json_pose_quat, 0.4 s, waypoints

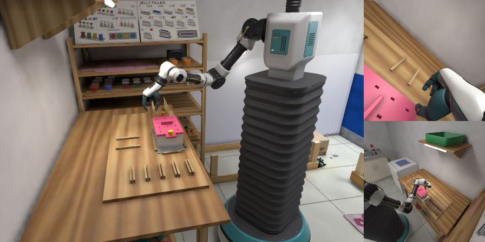R 507 -448 168, 0 0 -100, 91 -42 0, 20, tips 15 22 124, 15 72 125, 6 44 74, -10 41 66, -21 39 60. Base. Camera 1209 597 630, -61 -69 -39, -75 66 -2
{"arm": {"position": [0.507, -0.448, 0.168], "rotation": [0.002, 0.841, 0.541, 0.000], "gripper": 0.020, "thumb": [0.015, 0.022, 0.124], "index": [0.015, 0.072, 0.125], "middle": [0.006, 0.044, 0.074], "ring": [-0.010, 0.041, 0.066], "little": [-0.021, 0.039, 0.060]}, "base": [0.000, 0.000, 0.000]}

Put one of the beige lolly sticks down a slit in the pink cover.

{"arm": {"position": [0.504, -0.448, 0.172], "rotation": [0.003, 0.841, 0.541, 0.000], "gripper": 0.021, "index": [0.015, 0.071, 0.125]}, "base": [-0.097, -0.005, -0.075]}
